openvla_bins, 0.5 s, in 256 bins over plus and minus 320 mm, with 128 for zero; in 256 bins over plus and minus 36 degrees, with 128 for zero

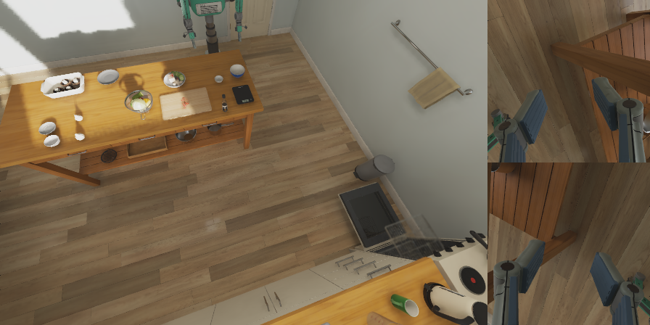R -564 -1328 1872, 13 73 68, -34 -61 72, 46. L -46 -1464 1949, 6 74 67, 21 64 -74, 46. Base. Camera 2128, 4 -37 -93

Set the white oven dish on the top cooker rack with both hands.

128 128 128 128 128 128 102 128 128 128 128 128 128 100 128 63 128
